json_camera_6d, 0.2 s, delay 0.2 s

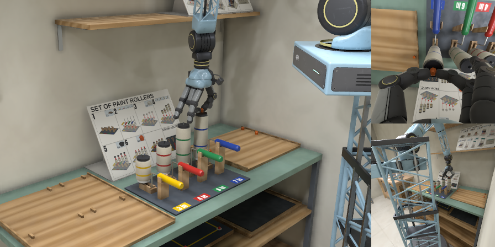R 61 -49 1777, 0 94 35, -70 25 -67, 10, tips 0 -18 157, 30 95 176, 0 15 159, -30 108 170. Base. Camera 750, 1 -95 -32
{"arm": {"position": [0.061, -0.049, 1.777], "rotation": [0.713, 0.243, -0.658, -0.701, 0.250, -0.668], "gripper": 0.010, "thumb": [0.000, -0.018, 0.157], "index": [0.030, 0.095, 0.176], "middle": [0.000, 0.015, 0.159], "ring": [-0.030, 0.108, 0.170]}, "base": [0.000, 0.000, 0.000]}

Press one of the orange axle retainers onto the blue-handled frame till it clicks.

{"arm": {"position": [0.061, -0.043, 1.778], "rotation": [0.713, 0.246, -0.656, -0.701, 0.256, -0.665], "gripper": 0.000, "thumb": [0.000, -0.011, 0.154], "index": [0.030, 0.095, 0.176], "middle": [0.000, 0.005, 0.154], "ring": [-0.030, 0.108, 0.170]}, "base": [0.000, 0.000, 0.000]}
